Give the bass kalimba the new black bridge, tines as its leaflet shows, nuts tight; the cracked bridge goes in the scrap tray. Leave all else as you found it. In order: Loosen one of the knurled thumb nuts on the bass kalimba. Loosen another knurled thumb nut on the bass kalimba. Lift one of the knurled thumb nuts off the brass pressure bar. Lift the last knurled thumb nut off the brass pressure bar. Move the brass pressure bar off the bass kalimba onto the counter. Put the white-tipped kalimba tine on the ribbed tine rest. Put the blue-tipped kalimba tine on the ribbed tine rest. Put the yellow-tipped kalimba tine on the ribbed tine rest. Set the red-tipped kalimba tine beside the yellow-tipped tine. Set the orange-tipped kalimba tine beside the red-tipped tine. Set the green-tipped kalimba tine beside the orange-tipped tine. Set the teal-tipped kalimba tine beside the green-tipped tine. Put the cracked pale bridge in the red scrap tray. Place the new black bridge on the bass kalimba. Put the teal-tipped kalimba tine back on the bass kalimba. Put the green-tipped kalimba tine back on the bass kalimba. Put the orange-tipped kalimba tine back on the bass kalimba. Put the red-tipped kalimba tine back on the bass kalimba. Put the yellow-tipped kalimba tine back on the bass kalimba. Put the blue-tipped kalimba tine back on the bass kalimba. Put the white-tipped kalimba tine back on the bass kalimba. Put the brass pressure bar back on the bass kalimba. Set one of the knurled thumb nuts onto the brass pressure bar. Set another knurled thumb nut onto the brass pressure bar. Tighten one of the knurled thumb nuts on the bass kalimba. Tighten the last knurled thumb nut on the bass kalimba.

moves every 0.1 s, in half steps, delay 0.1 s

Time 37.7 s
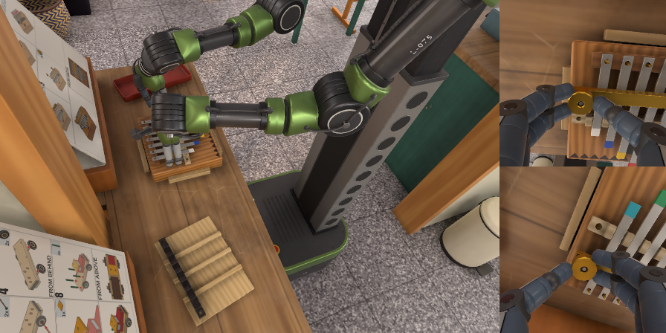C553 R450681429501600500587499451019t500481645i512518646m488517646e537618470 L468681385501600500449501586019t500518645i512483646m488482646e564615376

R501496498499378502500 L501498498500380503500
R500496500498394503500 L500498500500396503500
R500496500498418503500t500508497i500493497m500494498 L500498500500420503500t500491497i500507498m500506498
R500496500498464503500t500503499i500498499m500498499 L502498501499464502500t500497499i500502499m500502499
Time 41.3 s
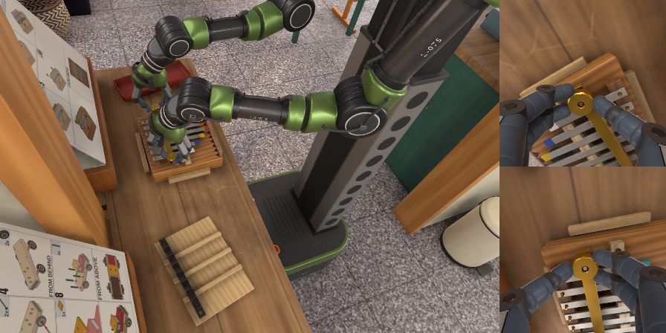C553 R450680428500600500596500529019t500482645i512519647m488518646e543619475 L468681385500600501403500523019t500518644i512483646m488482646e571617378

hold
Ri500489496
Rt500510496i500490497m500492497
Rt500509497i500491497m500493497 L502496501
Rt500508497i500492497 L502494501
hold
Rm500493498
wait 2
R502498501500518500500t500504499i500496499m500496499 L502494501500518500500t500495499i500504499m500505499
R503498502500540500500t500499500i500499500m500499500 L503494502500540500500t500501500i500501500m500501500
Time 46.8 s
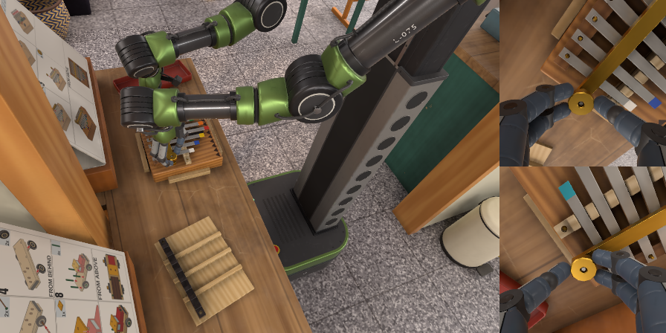C553 R450680429500600500495500400023t500479645i512519647m488519646e521612459 L468680386500600500554500584021t500520645i512482647m488481647e544606375

R501496498500388500500t500506498i500495499m500497499 L502496501500388500500t500489496i500508497
R500496500500380500500t500509498i500493498m500495499 L502496501500380500500m500510497
R501496498499376502500t500510497m500494498 L500496500502378501500
R501496498499376502500t500511496i500492497m500493498 L500496500502376501500
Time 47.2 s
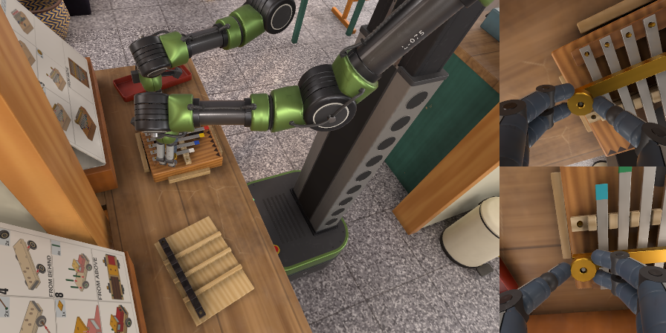C553 R450681429501600500546499411020t500480645i512517646m488517646e528615463 L468681386501600499504501600019t500518644i512483646m488481646e552611375

R501496498500376503500 L502496501500376503500
R501496498500376503500 L502496501500376503500
R500496497498374503500 L502496501500376503500
R500496497498378503500 L502496501500378503500
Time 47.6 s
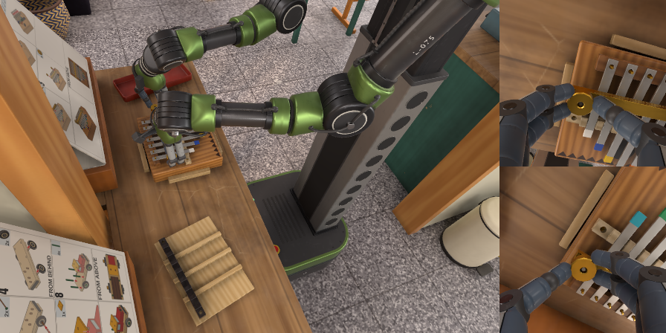C553 R450681428502600500591499458019t500481644i512517646m488517646e537618470 L468681385501600500442501581019t500518644i512483646m488481646e564615376

R500496497498394503500 L502496501500394503500
R501496498498420503500t500508497i500494498m500495498 L502496501499420504500t500492498i500506499m500508498
R501496498498466503500t500503499i500498499m500498499 L502496501499466504500t500497499i500502499m500503499
R501496498499512502500t500499500i500501500m500501500 L502496501499512502500t500501500i500499500m500499500
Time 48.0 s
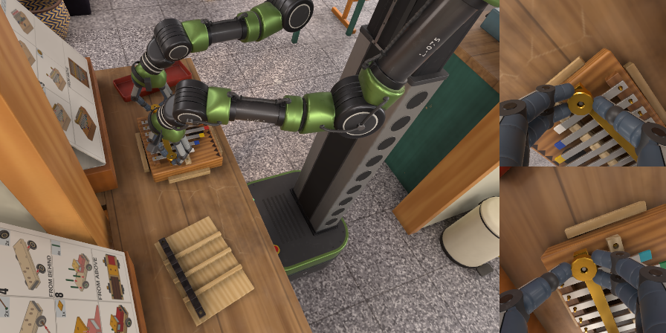C553 R450680428501600501599499517019t500481644i512518646m488517646e542619474 L468680385501600500406501535019t500518644i512483646m488482646e570617378

R502498501499558502500t500497500i500501500m500502500 L502498504500558500500t500502500i500498500m500498500
R502498501500590500500t500496500i500502500m500503500 L503498502500592500500t500503500i500497500m500497500
R502498501502612501500t500496500i500503500m500504500 L502498501500612500500t500504500i500496500m500495500
R502498501502620501500i500503500 L502498501502620501500t500505500i500495500
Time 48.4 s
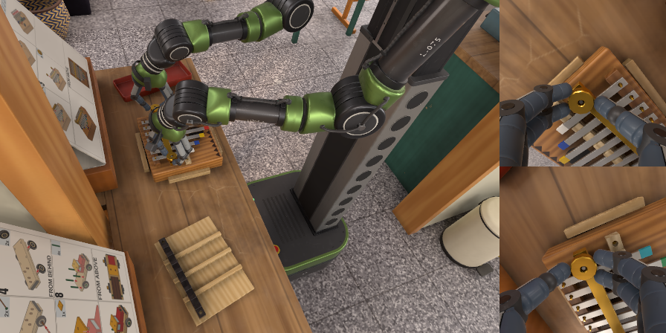C553 R450680428501600500600499500024t500478644i512520646m488519646e541619473 L468680385501600500414501550024t500521645i512480646m488480647e569617377

R500498500502624501500i500504500m500503500 L499498502502622501500
R500498503502624501500m500503500 L502498501502624501500t500503501m500498500
R500498503502624501500t500499501i500503500 L502498501502624501500
R502496504503624500500t500498501m500502501 L503496502503624500500i500499500
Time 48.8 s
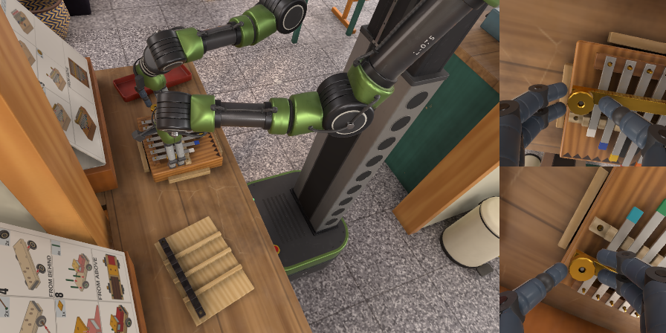C553 R450681428501600499579499439031t500475644i512524646m488523646e535617468 L468681386500600499462501593033t500526645i512475647m488475647e560614375

R503496502503624500500 L503496502501624498500
R503496502503620500500t500503500i500496500m500497500 L504496501501620498500t500496500i500504500m500504500
R503498502503604500500t500512500i500489500m500489500 L504496501501604498500t500488500i500512500m500512500
R503498502501584498500t500506500i500495500m500495500 L504496501501584498500t500496499i500503499m500503499
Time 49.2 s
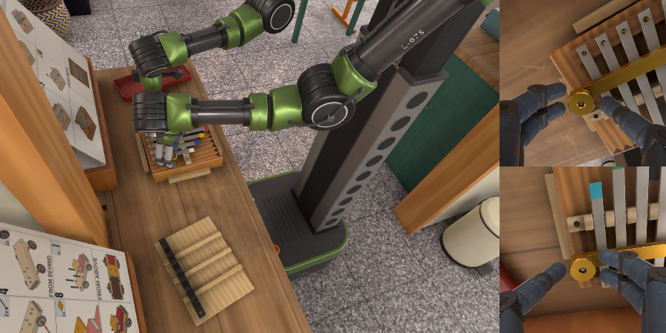C553 R450680428500600499524499403033t500474645i512525646m488525647e525614461 L468680386500600499528501596033t500526646i512475647m488475647e549609375

R504498501501554498500t500504499i500497499m500496499 L503496502501552498500t500498500i500502500m500502500
Rt500506497i500497498m500496498 L504498501500528500500t500497499i500502499m500502499
R503498500t500511495i500493497m500492497 Lt500491498i500507499m500507499
Rt500508497i500495498m500494498 Lt500487496i500510497m500511497
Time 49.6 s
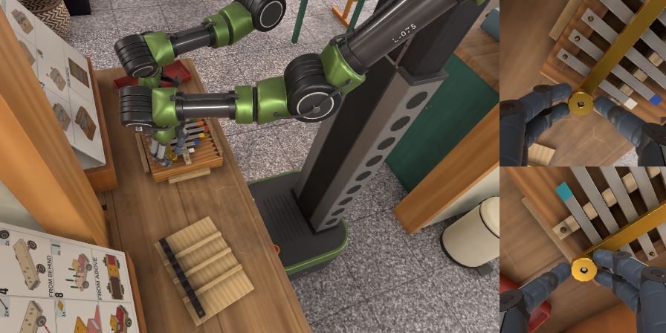C553 R450681429500600500487500401021t500480645i512519646m488519646e520611459 L468680386500600500560500580023t500520645i512481646m488480647e542605375

Rt500509497i500494499m500493498 L503498500t500487495i500510497m500512496
Rt500509497 Lt500492497i500507498m500508497
Rt500505498i500497499m500496498 Lt500492497
Rm500496499 Li500506498
Lm500508498
Rt500507498i500495499m500495499 L504500498
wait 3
R503496500500482500500 L503500500500482500500t500489496i500508498m500509497
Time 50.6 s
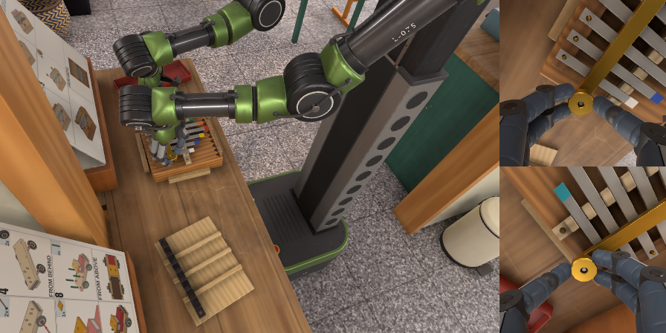C553 R450681429500600500486500401020t500481645i512518646m488518646e519611458 L468680386500600500562500579019t500518645i512483646m488481647e542605375

R503496500500460500500 L503498500500460500500t500488496m500510497
R501496498500428500500 L501498498500428500500i500509497m500511496
R501498498499404502500 L501498498500404500500
R501498498499388502500 L501500498500386500500
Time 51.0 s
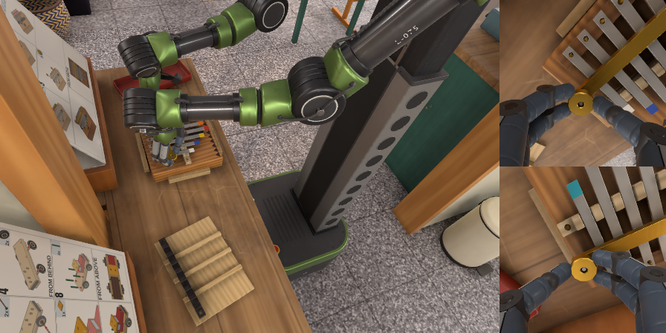C553 R450681429501600500509500400020t500481645i512518646m488517646e522612459 L468680386500600500542500591019t500518645i512483646m488482646e545606375

R501496498500380503500t500509497i500494498m500494498 L501498498502378501500
R501496498502376501500t500510497i500493498m500493498 L501498498502376501500
R501496498500376503500t500512496i500492497m500492497 L501498498502376501500
R501496498500376503500 L501500498502374501500
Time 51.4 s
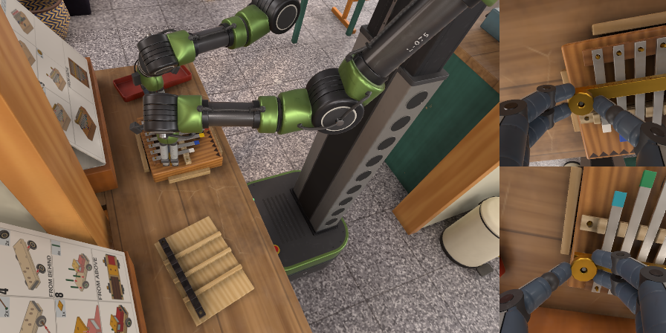C553 R450680429501600500567499426019t500481645i512518646m488517646e531616465 L468680385501600499480501598019t500519645i512484646m488482646e555612375

R501496498499376502500 L501500498500374503500
R502496497499376502500 L503498500500374503500
R501496498499380502500 L501498498500378503500
R501496498498396503500 L500498500500394503500
